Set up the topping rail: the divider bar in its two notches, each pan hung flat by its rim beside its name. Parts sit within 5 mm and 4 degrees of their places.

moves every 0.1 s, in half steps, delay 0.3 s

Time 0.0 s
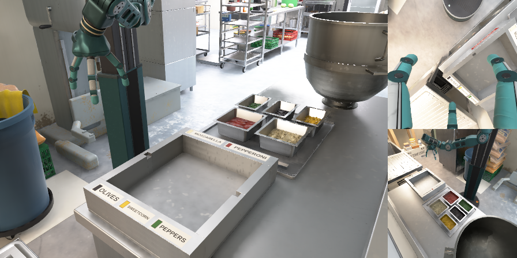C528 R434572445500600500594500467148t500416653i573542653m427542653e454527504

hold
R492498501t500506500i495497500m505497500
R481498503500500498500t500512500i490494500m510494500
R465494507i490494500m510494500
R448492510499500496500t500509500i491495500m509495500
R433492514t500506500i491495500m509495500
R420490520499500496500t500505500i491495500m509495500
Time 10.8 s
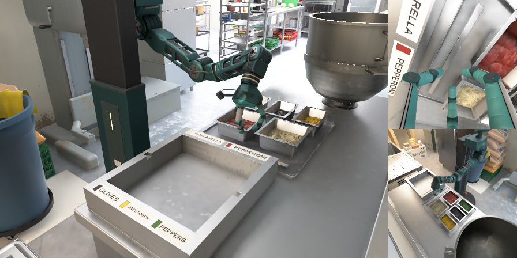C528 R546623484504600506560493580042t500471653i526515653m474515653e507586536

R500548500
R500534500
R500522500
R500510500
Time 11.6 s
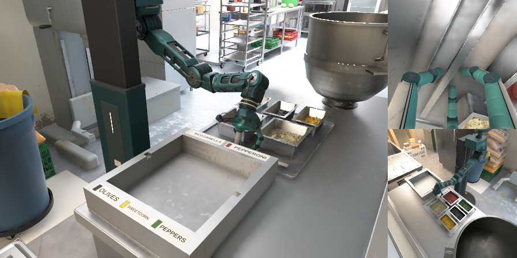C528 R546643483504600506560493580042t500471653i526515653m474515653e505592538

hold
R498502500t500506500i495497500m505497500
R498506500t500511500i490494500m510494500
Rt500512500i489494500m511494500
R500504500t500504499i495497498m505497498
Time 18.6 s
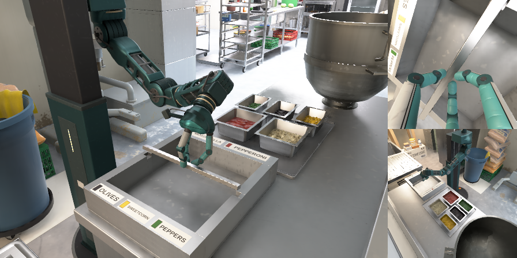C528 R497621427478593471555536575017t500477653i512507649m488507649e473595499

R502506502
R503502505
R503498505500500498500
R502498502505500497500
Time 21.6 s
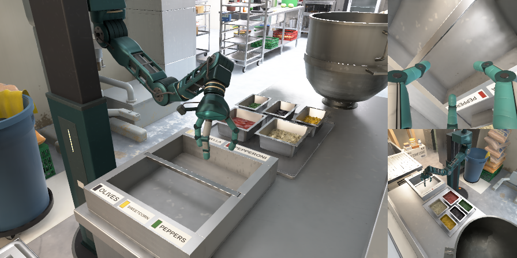C528 R516616440501598482531517594100t500441653i550529653m450529652e476596503

R569498551486466498500
R569498551488466498500
R569500551488466496500
R567500551486468496500
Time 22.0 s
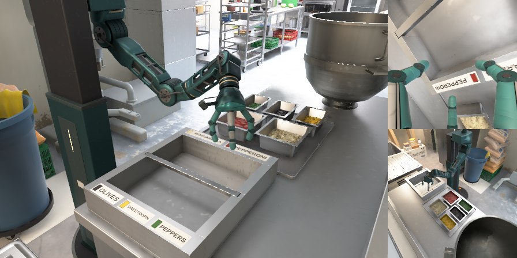C528 R532616451509596474507526596104t500439652i552530652m448530652e480600513

R567500551486468498500
R569498551486466498500
R569498551488466496500
R567500551488466496500
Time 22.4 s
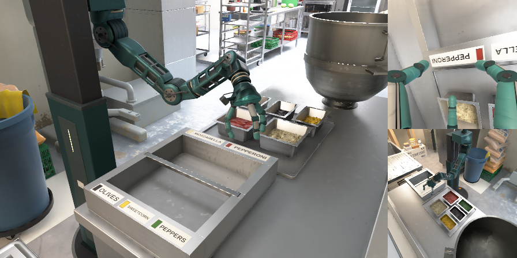C528 R547616462518593467483535592105t500439652i552530652m448530652e482602521

R567498549486466496500
R569498549486466496500
R569498549486466496500
R567500549488468498500
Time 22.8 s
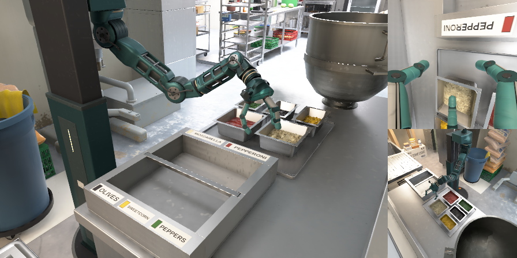C528 R563615474528589464461544581105t500439652i552530652m448530652e485602527

R562502546488470498500
R553506538490474497500
R540518530492480497500
R527528520494486497500
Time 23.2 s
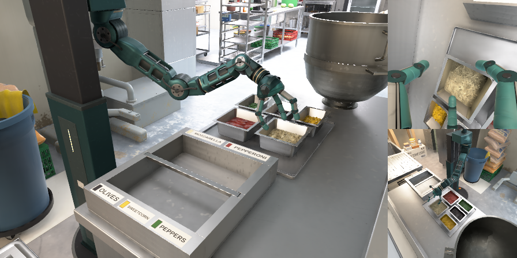C528 R578615485538585464443552564105t500439652i552530652m448530652e487600532

R515528510496492497500
R505522505500496498500
R502512502
R500504500500500500500
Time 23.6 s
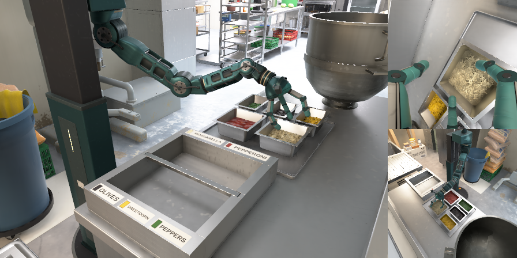C528 R588619491545582465435557550105t500439652i552530652m448530652e489599534

R500500500
hold
R500500500
hold
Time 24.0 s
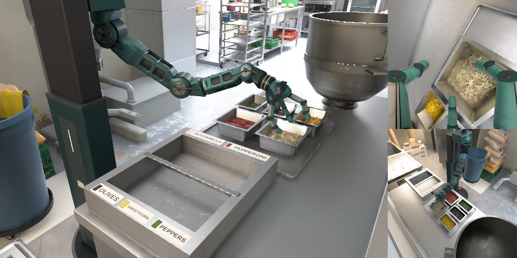C528 R589622492546582466434557549105t500439652i552530652m448530652e488600534

R500502500t500499500i501501500m499501500
R500518498t500493500i506504500m494504500
R502534498t500488500i511506500m489506500
R502540498t500484500i515508500m485508500
R500538500t500483500i516509500m484509500
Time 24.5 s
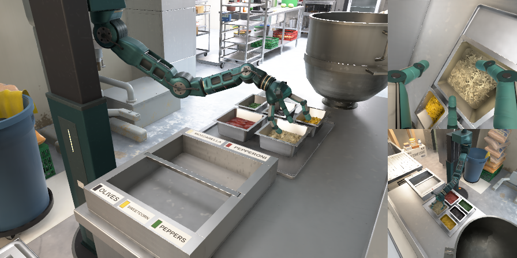C528 R589622492546582466435558549106t500439652i553530652m447530652e488600534

R498528500t500490501
R498520502t500493500i510506499m490506499
R500516500t500497499i512507496m488507496
Rt500499499i515508495m486508495
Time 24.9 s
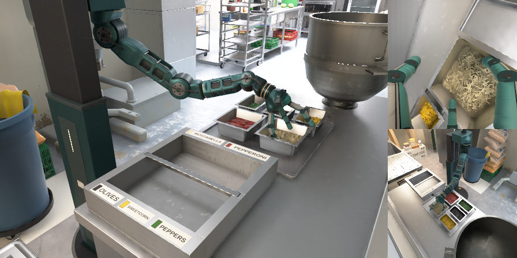C528 R589630492546582466435558549135t500419653i564537655m436537654e487601534

Ri516509494m484509494
Ri518510492m482510492
Ri520511491m480512491
R500512500i521512489m478513490
Ri523513488m477514489
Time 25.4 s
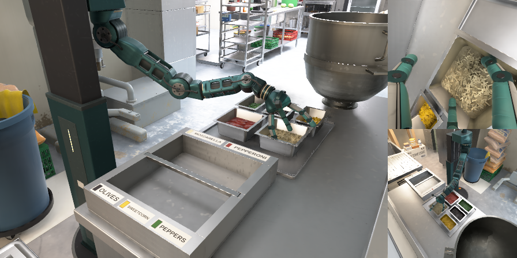C528 R589631492546582466435558549137t500416652i563537656m437537656e487601534

Ri525514487m475515487
Ri527515486m473515486
R500512500i528516485m472516485
Ri530517484m470517483
Ri532518482m468518482
Ri533519481m467519480
Ri535520479m465520479
Rt500503500m464521478
hold
hold
hold
Ri536521479m465520479
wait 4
